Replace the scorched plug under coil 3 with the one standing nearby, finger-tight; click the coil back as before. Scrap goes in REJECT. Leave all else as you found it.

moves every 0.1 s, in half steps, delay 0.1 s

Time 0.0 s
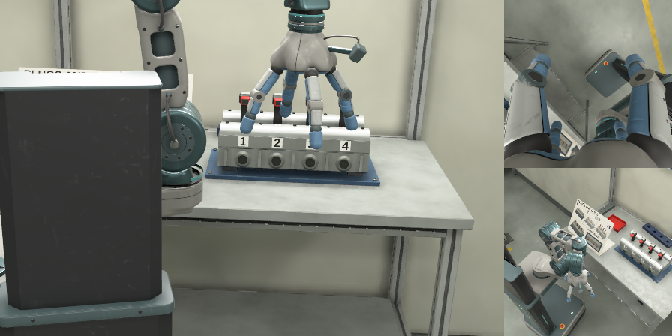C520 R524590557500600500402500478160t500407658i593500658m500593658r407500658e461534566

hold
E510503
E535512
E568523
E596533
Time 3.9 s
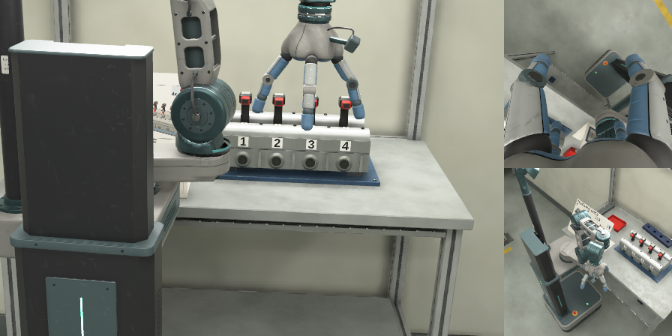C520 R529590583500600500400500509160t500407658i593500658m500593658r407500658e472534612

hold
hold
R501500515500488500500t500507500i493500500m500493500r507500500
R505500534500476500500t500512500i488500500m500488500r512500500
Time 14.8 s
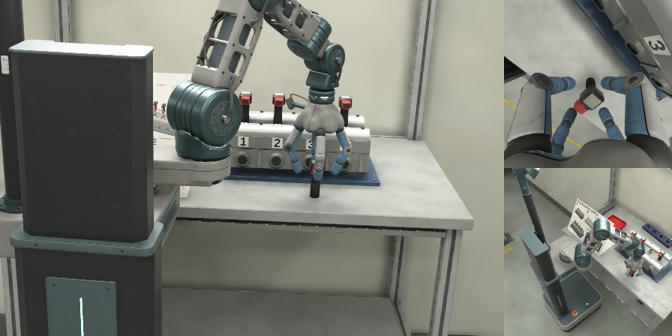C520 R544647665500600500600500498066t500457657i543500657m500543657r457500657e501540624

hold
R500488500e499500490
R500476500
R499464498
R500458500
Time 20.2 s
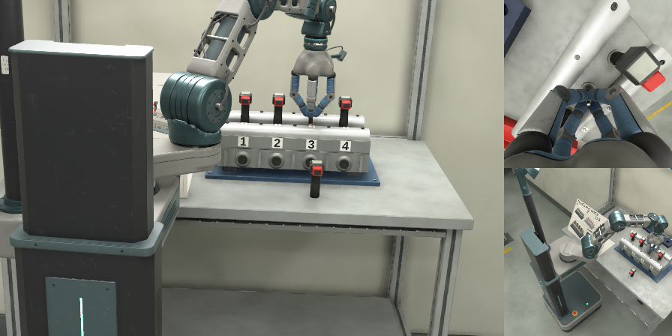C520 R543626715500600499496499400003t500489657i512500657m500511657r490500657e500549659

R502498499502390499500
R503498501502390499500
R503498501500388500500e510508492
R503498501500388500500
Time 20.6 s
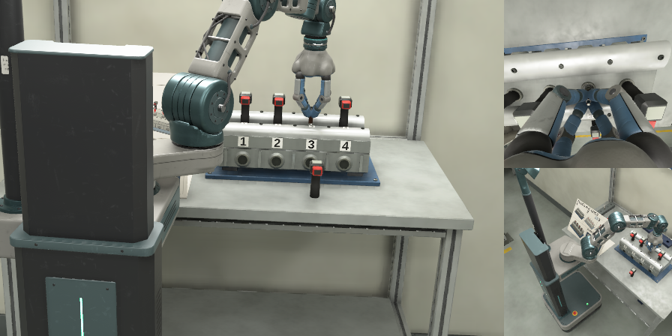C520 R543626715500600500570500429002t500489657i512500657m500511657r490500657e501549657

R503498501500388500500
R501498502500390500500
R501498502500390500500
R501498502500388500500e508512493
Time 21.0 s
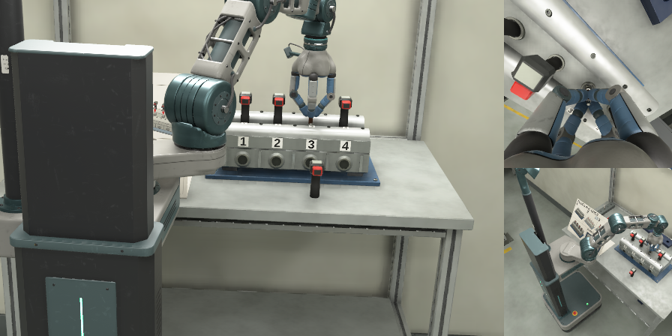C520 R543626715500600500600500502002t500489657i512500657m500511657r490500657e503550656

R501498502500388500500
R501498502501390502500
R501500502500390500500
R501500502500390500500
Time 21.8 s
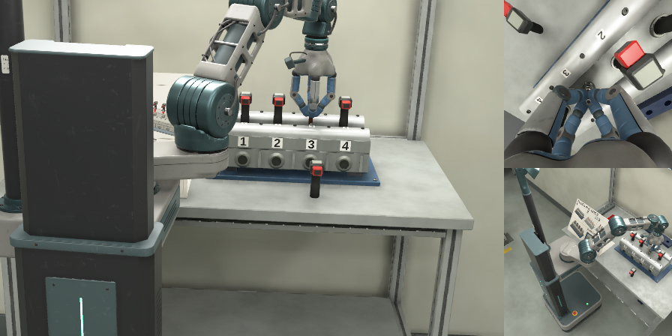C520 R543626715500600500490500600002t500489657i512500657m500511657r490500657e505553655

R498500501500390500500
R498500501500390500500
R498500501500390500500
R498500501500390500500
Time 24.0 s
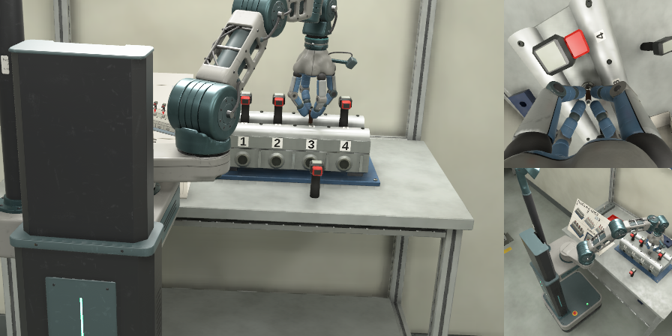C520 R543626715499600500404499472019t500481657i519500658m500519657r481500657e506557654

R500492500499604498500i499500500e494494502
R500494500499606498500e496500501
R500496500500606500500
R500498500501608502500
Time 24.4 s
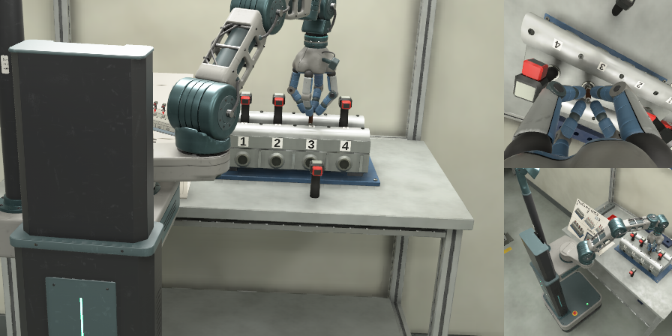C520 R543624715500600500411500545019t500481657i519500658m500519657r481500657e505556654

R498500501500608500500
R500500500500606500500
R500498500500606500500
R500500500500608500500
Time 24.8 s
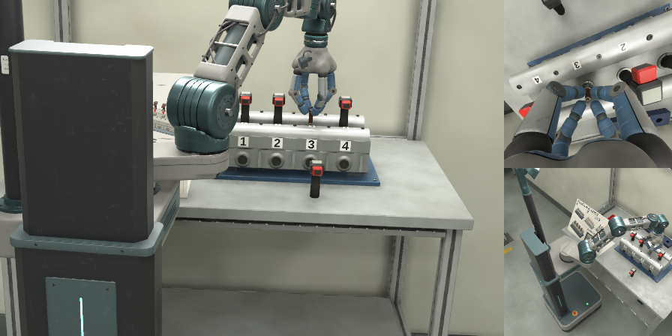C520 R543624715500600500470500595019t500481657i518500658m500519657r481500657e505554654

R500502500500608500500
R500500500500606500500e500498500
R499498498501606502500
R499500498501608502500
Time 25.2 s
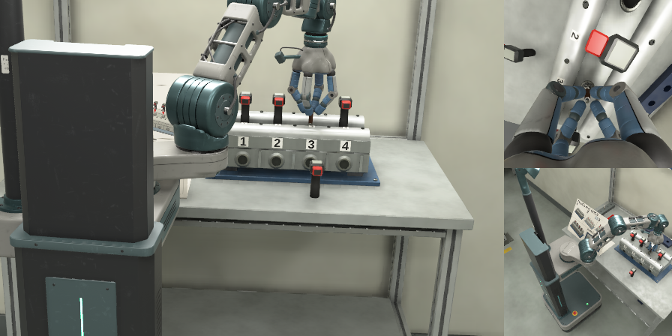C520 R543624715500600500547500588019t500481657i518500658m500519657r481500657e504553655

R498500501500608500500
R499500503500606500500
R500500500500606500500e497498503
R502500499500608500500
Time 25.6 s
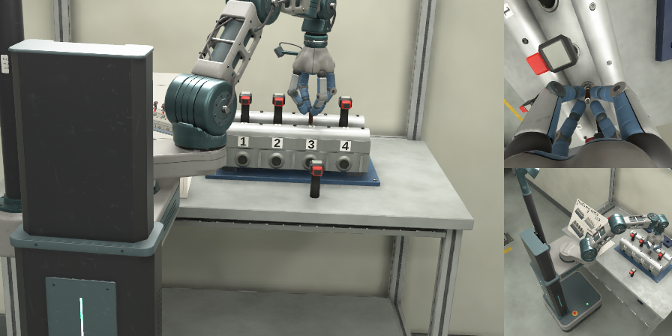C520 R543624715500600500596500527019t500481657i518500658m500519657r481500657e503551656

R500500500500608500500
R500498500500606500500
R500498500500606500500
R500500500500608500500e496496501
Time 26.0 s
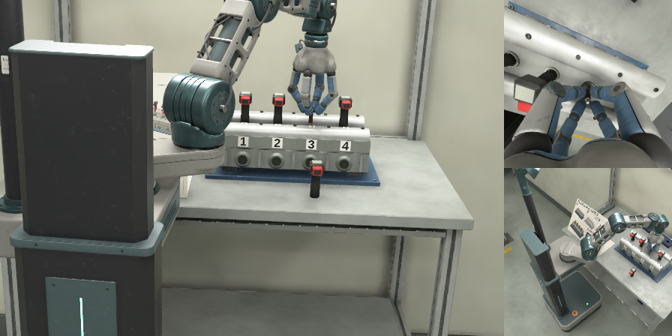C520 R543624715500600500587500450019t500481657i518500658m500519657r481500657e502550657

R500504500500608500500
R499506498500606500500
R500508500499606498500
R498508501499600498500
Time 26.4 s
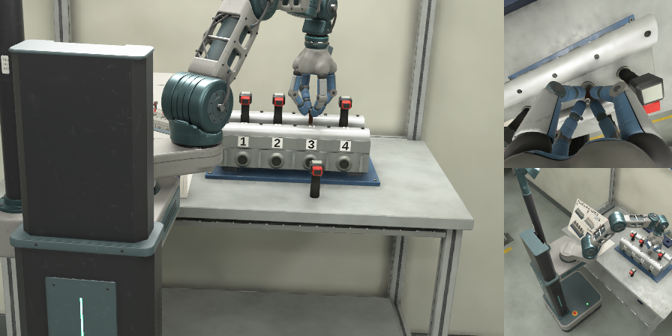C520 R543625715500600500525500403019t500481657i518500658m500519657r481500657e501549658

R500504500500564500500e500500500
hold
hold
hold
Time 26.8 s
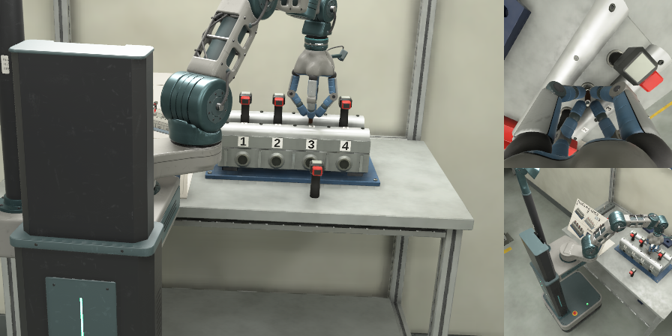C520 R543626715500600500486500401019t500481657i518500658m500519657r481500657e501549658

hold
hold
Rt500504500i495500500m500496500r504500500
hold
Rt500505500i495500500
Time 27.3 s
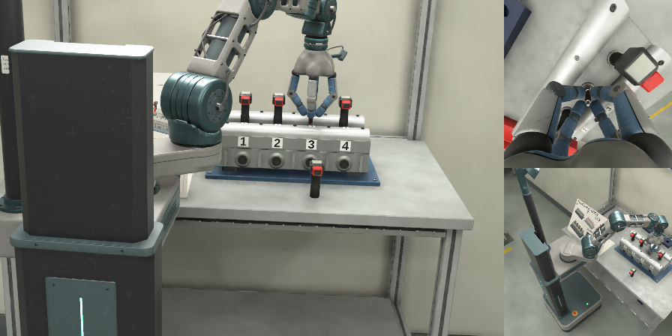C520 R543626715500600500487500401018t500482657i518500658m500519657r482500657e501549658

Rt500505500i495500500m500496500r504500500
Rt500505500i495500500m500496500r504500500
Rt500503500i499500499m500496500r504500500
R500500500500476500500t500505497i490500495m500492496r508500496
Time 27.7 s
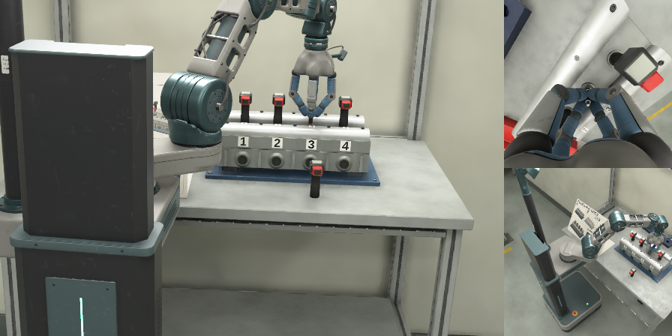C520 R543626715500600500487500401008t500487658i513500658m500514657r486500658e501549658

R497502499500432500500t500517489i473500482m500475484r525500483
R499502498500400500500t500527480i459500467m500462469r538500468
R499500498500388500500t500529478i457500462m500459464r541500464
R499498498500388500500t500528480m500460465r540500465
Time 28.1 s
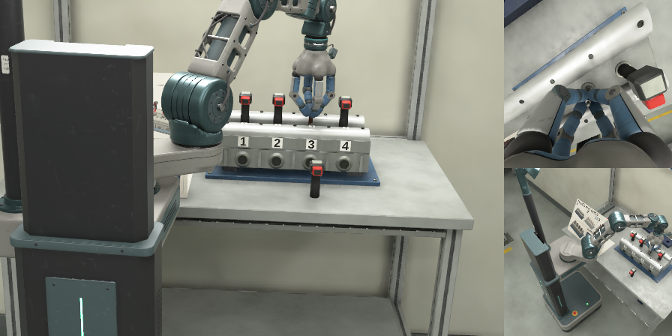C520 R543626715500600500530500405004t500489656i511500657m500512657r488500657e501549658

R499498498500388500500t500527480i458500463e510510492
R499498498500388500500
R501498497500388500500
R502498499500388500500
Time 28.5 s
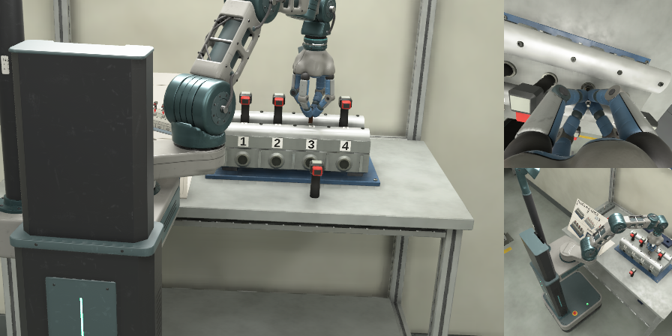C520 R543626715500600500591500458003t500490656i511500657m500512656r488500656e502550656

R502498499500388500500
R502498499500388500500
R502498499500388500500e509510495
R502498499500388500500
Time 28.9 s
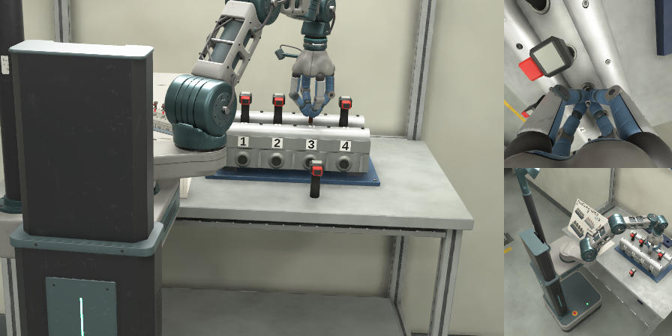C520 R543626715500600500592500539003t500490656i511500657m500512656r488500656e503551656

R502498499500388500500
R503498501500388500500
R503498501500388500500
R501498502500388500500
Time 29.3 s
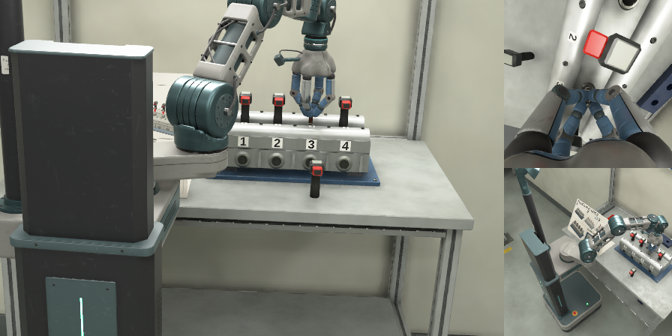C520 R543626715500600500532500595003t500490656i511500657m500512656r488500656e504553655

R501498502499388498500e503512497
R501498502499388498500
R501498502500388500500
R501498502500388500500
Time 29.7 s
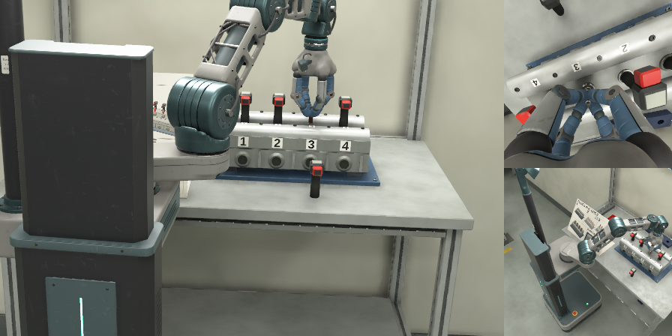C520 R543626715500600500452500588003t500490656i511500657m500512656r488500656e505555654

R501498502502388499500
R499498503500388500500e501510496
R499498503500388500500
R498498501500388500500
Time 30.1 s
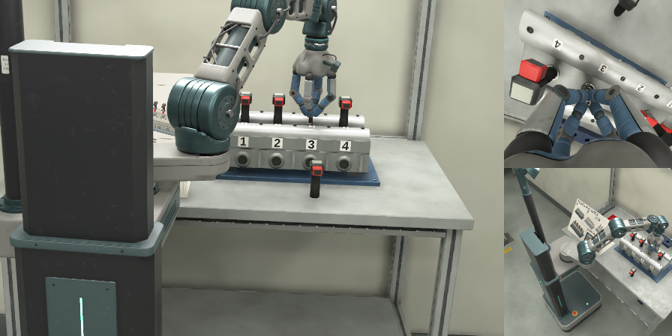C520 R543626715500600500403500523003t500490656i511500657m500512656r488500656e506556654

R498498501502388499500t500526481m500459464
R498500501502412499500
R498500501500456500500
hold
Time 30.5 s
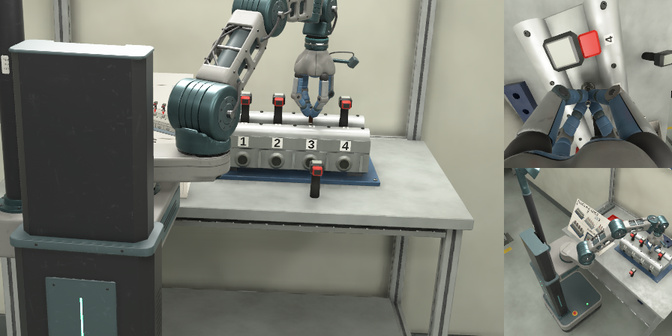C520 R543626715500600500414500449003t500490656i511500657m500512656r488500656e506557653

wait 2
Rt500514492i476500485m500477485r523500485
Rt500501500i501500500m500501500r501500500
Rt500498500i502500500m500502500r498500500
Rt500496500i504500500m500504500r496500500
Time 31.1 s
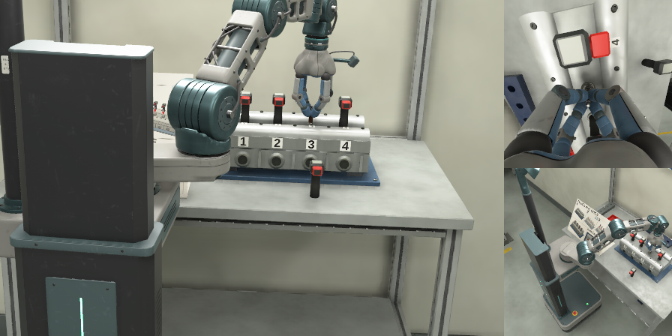C520 R543626715500600500417500445005t500489657i512500657m500513657r487500657e506557654

Ri503500499r496500499
hold
Rr499500500
Rt500499500i502500500
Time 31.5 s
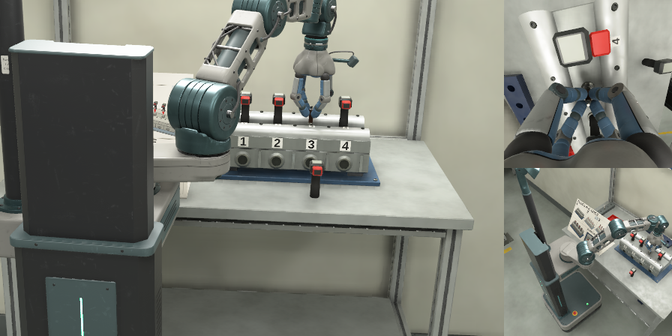C520 R543626715500600500417500445013t500485657i516500657m500517657r483500656e506557654

R500496500500526500500t500498500i503500500m500501500r499500500
R500494500500570500500t500497501r499500501e499498498
R500492500500600500500m500501501
R499492498500610500500m500501501r499500501
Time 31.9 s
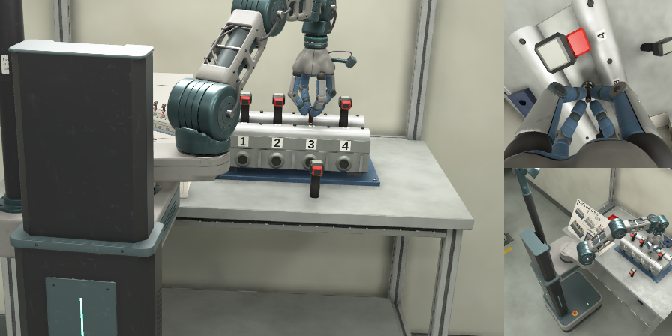C520 R543625715500600500403500475016t500483657i518500657m500517657r482500657e506557653

R500494500500612500500t500499500e499494503
R500498500500612500500
R502500499500612500500
R500500500500612500500
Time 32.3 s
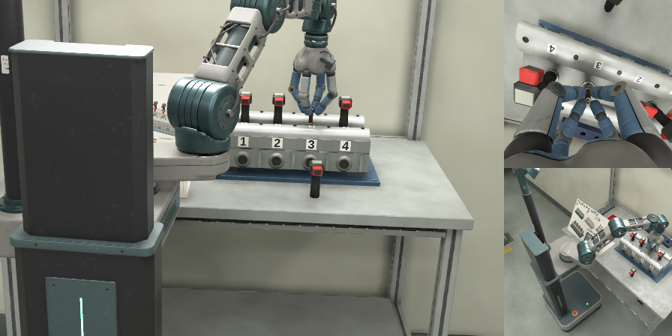C520 R543624715500600500417500555018t500481657i519500657m500518658r482500658e505555653

R498500501498612501500e497498503
R500500500500612500500
R500500500500612500500
R500498500500612500500
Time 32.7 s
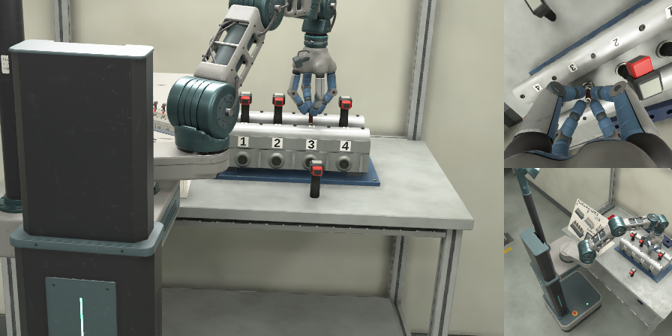C520 R543624715500600500485500599018t500481657i519500657m500518658r482500658e505554654

R500500500500612500500
R500500500500612500500
R500500500500612500500i500500501e498498501
R500500500500612500500
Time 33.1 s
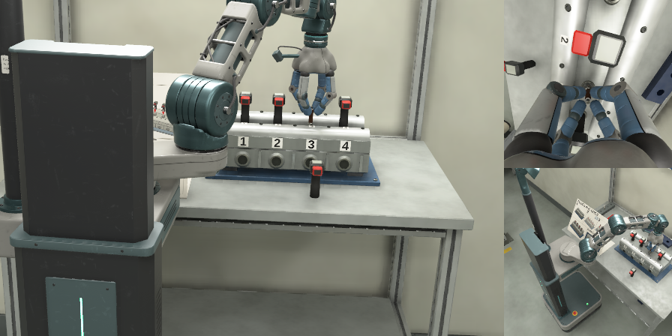C520 R543624715500600500563500577018t500481657i519500657m500518658r482500658e503552655

R499500498501612502500
R498500501500610500500
R500498500500612500500
R500498500502612499500
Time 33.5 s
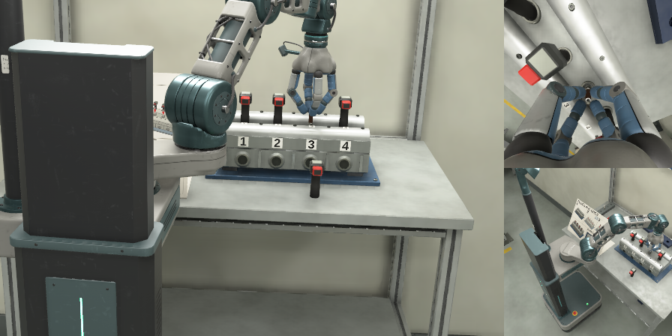C520 R543624715500600499600500505018t500481657i519500658m500518658r482500658e503551656

R500500500502612499500e498498501
R500500500500612500500
R500502500500612500500
R500504500500612500500
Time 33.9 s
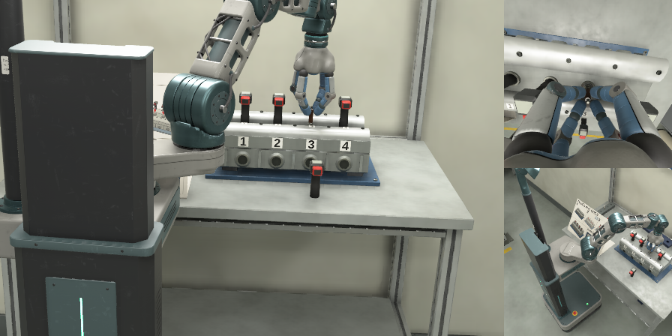C520 R543624715500600500571500429018t500481657i519500658m500518658r482500658e502550657

R500506500500612500500
R500508500500612500500e497498505
R498506501500586500500
R499504498500542500500
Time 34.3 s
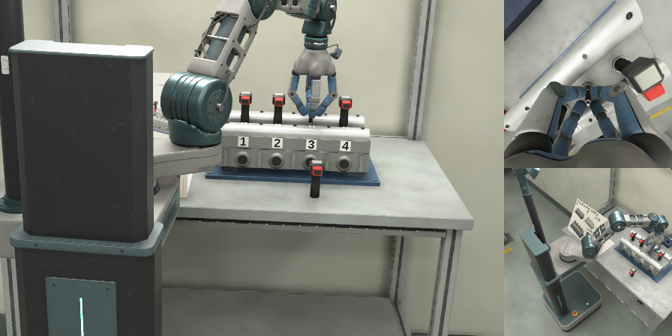C520 R543626715500600500497500400018t500481657i519500658m500518658r482500658e501549658

R500500500
hold
hold
Rt500505500i494500500m500494500r505500500
hold
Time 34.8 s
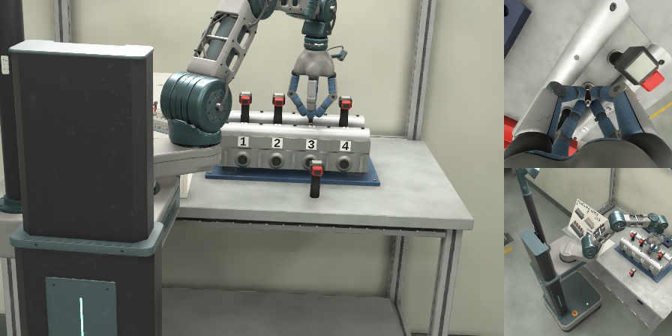C520 R543626715500600500487500401018t500481657i519500658m500518658r482500658e500549658

Rt500505500i494500500m500494500r505500500
Rt500505500i494500500m500494500r505500500
Rt500501500i499500499m500499499r506500500
Rt500510494i482500489m500482489r517500490
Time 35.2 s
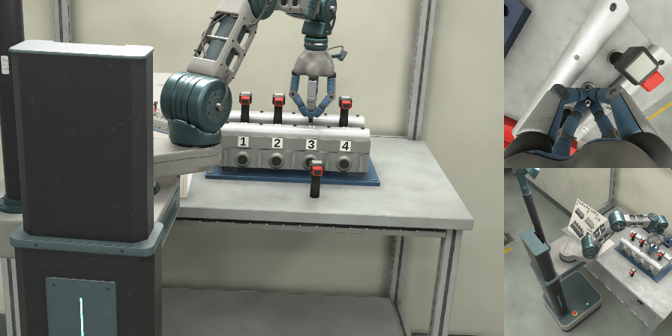C520 R543626715500600500487500401008t500486658i513500659m500513659r486500658e500549658

Rt500521485i466500474m500466474r533500475
Rt500523484i463500472m500464472r535500472
R500498500500476500500t500520487i467500476m500468476r531500476
R500498500500432500500t500519488m500468477r530500477
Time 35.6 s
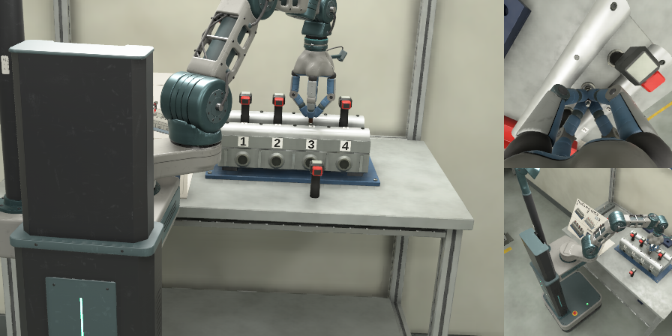C520 R543626715500600500487500401003t500489656i512500657m500511657r489500657e500549658

R500498500500400500500t500520487i466500475m500466475r532500475
R500498500500388500500t500523484i463500470m500463470r536500470
R500498500500388500500t500526482i459500466m500460466r539500466
R500498500500388500500t500527481i458500464m500458464r541500464e509508491
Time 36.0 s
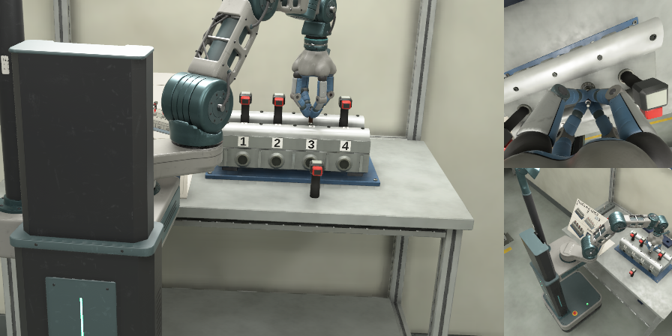C520 R543626715500600500549500413003t500489656i511500657m500511657r489500657e501549658

R500498500500388500500
R500498500503388501500
R500498500501388502500
R500498500500388500500
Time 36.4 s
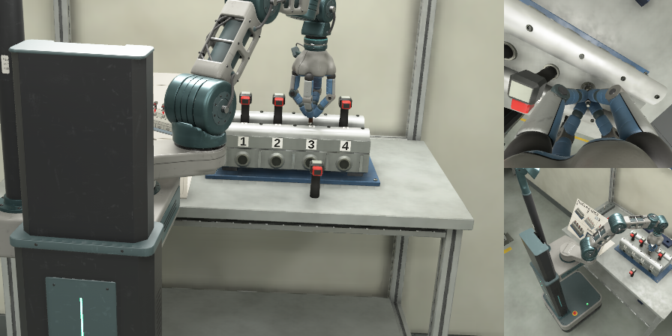C520 R543626715500600500597500478003t500489656i511500657m500511657r489500657e503551656

R500498500500388500500
R500498500500388500500
R500498500500388500500e509512495
R500498500500388500500
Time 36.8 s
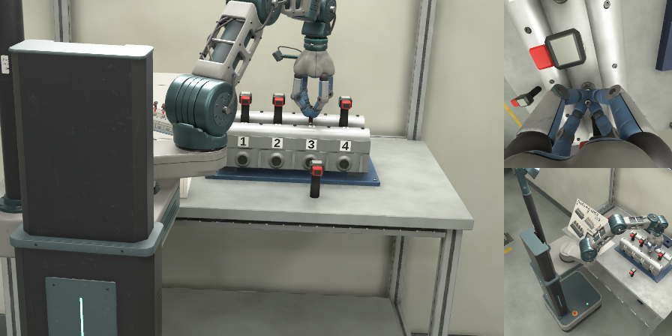C520 R543626715500600500582500557003t500489656i511500657m500511657r489500657e503551656

R500498500500388500500
R500498500500388500500
R500498500500388500500
R500498500500388500500
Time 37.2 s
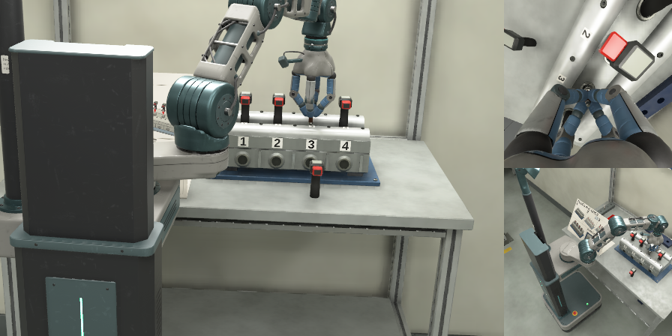C520 R543626715500600500512500599003t500489656i511500657m500511657r489500657e505553654

R500498500500388500500e506510498
R500498500499388498500
R500498500499388498500
R500498500500388500500
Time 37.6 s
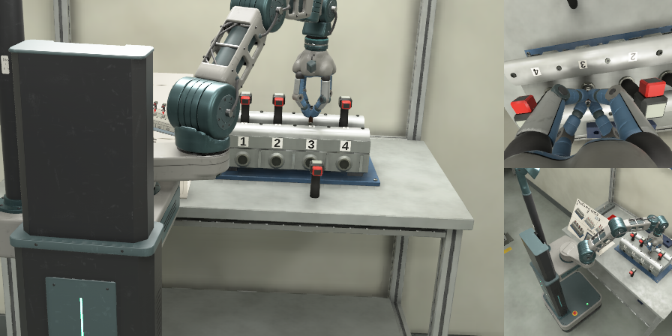C520 R543626715500600500435500576003t500489656i511500657m500511657r489500657e505555654

R500498500500388500500
R500498500500388500500e503510497
R500498500499388498500
R500498500499388498500
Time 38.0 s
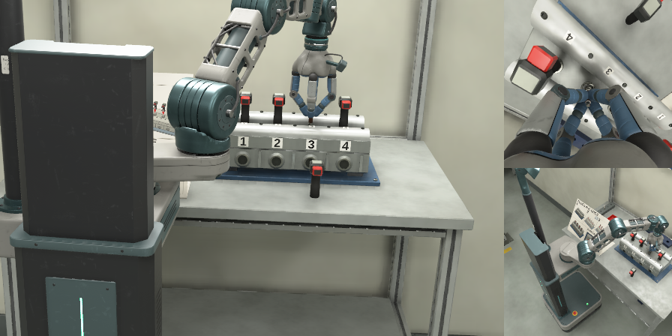C520 R543626715499600500400499502003t500489656i511500657m500511657r489500657e506556654

R500498500500414500500t500526481i458500463r541500463
R500498500500458500500
R500498500502488499500
Rt500524483i460500467m501461467r539500466
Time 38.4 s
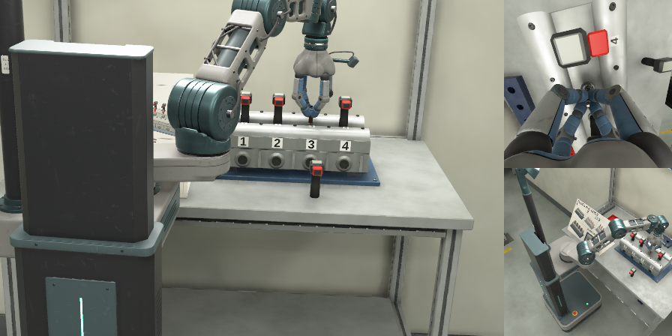C520 R543626715500600499416499445003t500489656i511500657m500511657r489500657e506557654

Rt500519488i467500475m501467475r533500474
Rt500518489i468500477m501469477r531500476
Rm501469477
Rm501469477
R500496500
hold
Rt500520488i466500475m501467476r533500474
Rt500522485i463500470m501463471r537500469
Rt500525482i459500465m501460466r540500464
Rt500520487i466500475m501467475r534500474
Rt500507496i487500493m500488493r513500493
Rt500499500i501500500m500501500r499500500
Rt500497500i503500500m500503500r497500500
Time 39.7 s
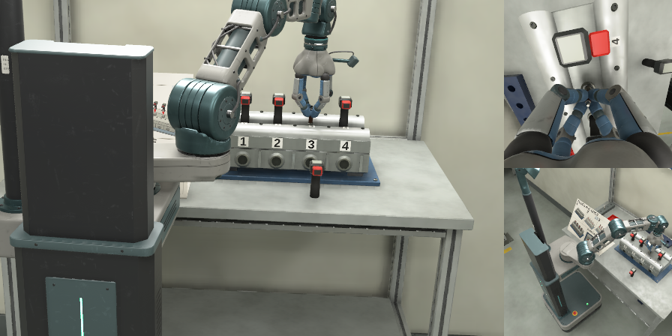C520 R543626715500600500417500445005t500488656i512500657m500512657r488500657e506557653

Rt500496500i504500500m500504500r496500500
Ri503500499r497500499
R500500500t500499500
Rt500499501i503500500m500503500r497500500
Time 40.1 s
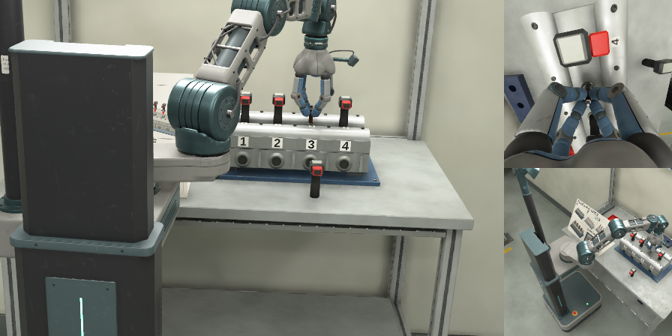C520 R543625715500600500417500445013t500484656i516500657m500516657r484500657e506556653

R500500500498508501500t500498501
R500496500500546500500e503504503
R498494501500588500500
R499492498500608500500t500499500r499500500
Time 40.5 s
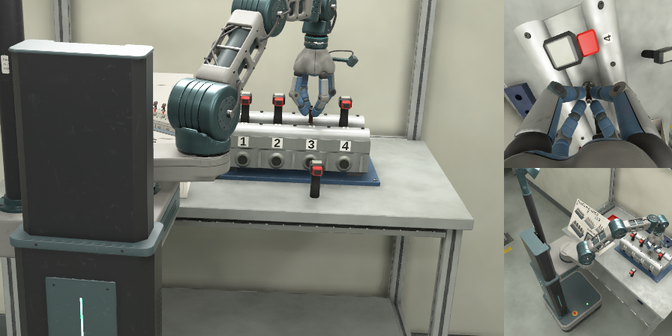C520 R543625716500600500406500466017t500482657i518500657m500518657r482500657e506557654

R500494500500612500500
R500496500500612500500
R500498500500612500500e499498503
R500500500500612500500
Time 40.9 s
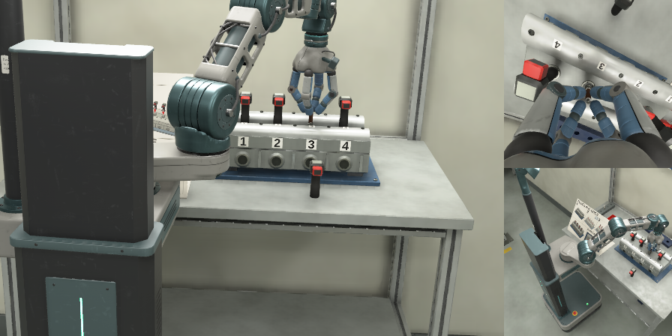C520 R543624715500600500411500546018t500482657i519500657m500518657r481500657e505555654

R500500500500612500500
R500500500500612500500
R498500501501612502500
R500500500501612502500
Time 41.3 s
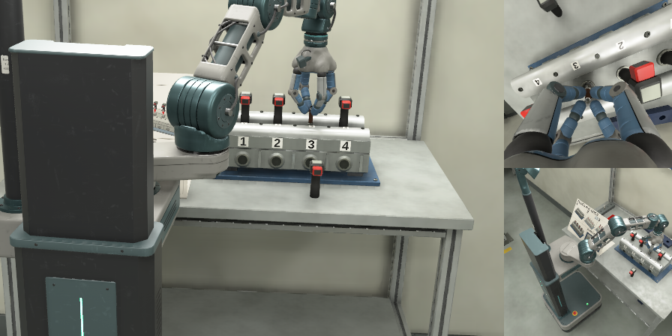C520 R543624715500600500475500597018t500482657i519500657m500518657r481500657e504553654

R500500500500610500500e499498503
R500500500500610500500
R500500500500612500500
R500498500500612500500
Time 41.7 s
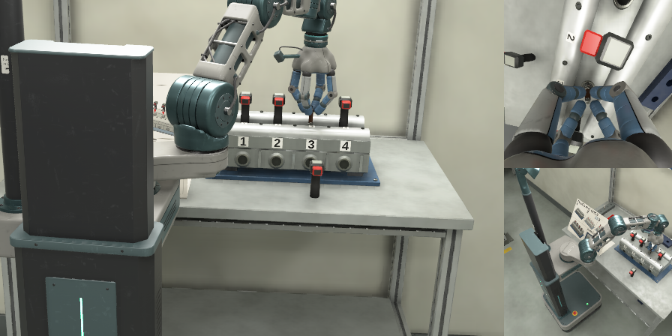C520 R543624715500600500554500584018t500482657i519500657m500518657r481500657e504552655

R500500500500612500500
R499500498500612500500
R500500500500612500500e498498501
R500500500500612500500
